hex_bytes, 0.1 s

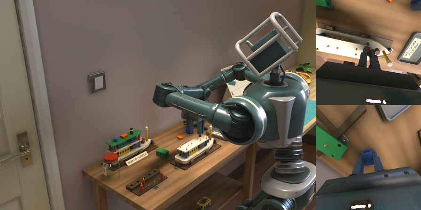R 161 795 1664, 0 100 0, 40 0 -92, 26. L 196 712 1464, -2 100 1, 68 1 74, 9. Base. Camera 817, -1 36 93, 100 2 0

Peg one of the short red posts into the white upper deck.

800800800800800800FED7F87EE800800800800FF8800800800
